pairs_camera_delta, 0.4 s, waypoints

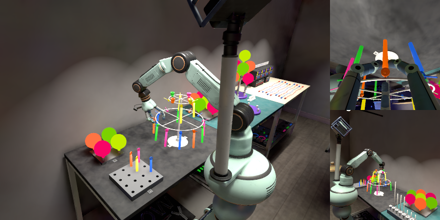R -67 67 1378, 34 87 37, 54 -50 68, 43, tips 0 -13 146, 13 8 147, -52 30 147. Base. Camera 1579, 4 -91 -42

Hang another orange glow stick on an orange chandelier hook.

position x=+0 y=+0 z=+0 grip=+2 thumb thumb_x=+0 thumb_y=-3 thumb_z=-1 index index_x=+3 index_y=+1 index_z=+0 middle middle_x=+3 middle_y=-2 middle_z=+0 | base forward=+0 left=+0 turn_left=+0.0
